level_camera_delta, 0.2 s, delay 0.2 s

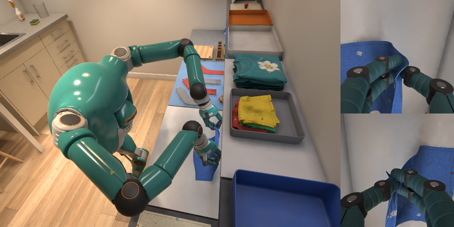R 140 744 431, 43 90 -1, -90 43 2, 0, tips 0 -5 144, 12 0 146, -12 4 146. L 180 745 624, 41 91 -9, 89 -42 -19, 0, tips 0 6 145, 12 -1 146, -12 -1 147. Base. Camera 877, -5 71 70, 100 7 0

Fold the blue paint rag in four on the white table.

R525526492499506494501t500526483i500478486m500477487 L525526496499500495501t500471480i500523486m500524484
